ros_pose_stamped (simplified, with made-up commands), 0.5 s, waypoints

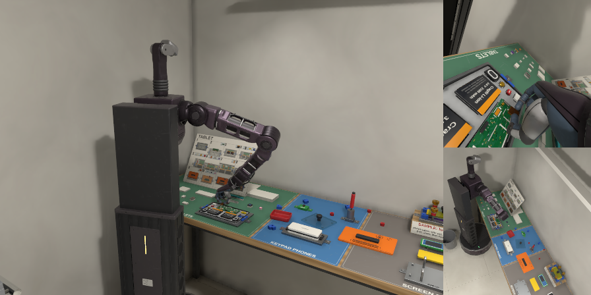R 213 -235 20, 2 4 -100, 32 95 4, 4, tips 15 26 91, 15 49 92, 5 38 53, -8 35 48, -18 34 43. Base. Camera -1351 -612 754, 94 23 -27, 24 -97 1
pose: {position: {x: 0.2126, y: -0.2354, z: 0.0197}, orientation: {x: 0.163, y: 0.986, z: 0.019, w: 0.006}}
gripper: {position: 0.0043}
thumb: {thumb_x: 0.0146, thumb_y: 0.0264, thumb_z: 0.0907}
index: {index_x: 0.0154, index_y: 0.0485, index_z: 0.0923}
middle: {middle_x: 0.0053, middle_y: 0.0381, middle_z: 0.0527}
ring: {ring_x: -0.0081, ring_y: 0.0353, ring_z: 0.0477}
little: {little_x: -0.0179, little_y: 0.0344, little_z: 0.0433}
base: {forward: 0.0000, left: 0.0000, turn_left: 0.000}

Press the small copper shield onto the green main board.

pose: {position: {x: 0.2123, y: -0.2371, z: 0.0173}, orientation: {x: 0.172, y: 0.985, z: 0.020, w: 0.006}}
gripper: {position: 0.0002}
thumb: {thumb_x: 0.0149, thumb_y: 0.0334, thumb_z: 0.0874}
index: {index_x: 0.0166, index_y: 0.0415, index_z: 0.0882}
middle: {middle_x: 0.0053, middle_y: 0.0383, middle_z: 0.0525}
ring: {ring_x: -0.0082, ring_y: 0.0347, ring_z: 0.0481}
little: {little_x: -0.0177, little_y: 0.0347, little_z: 0.0434}
base: {forward: 0.0000, left: -0.0001, turn_left: 0.000}
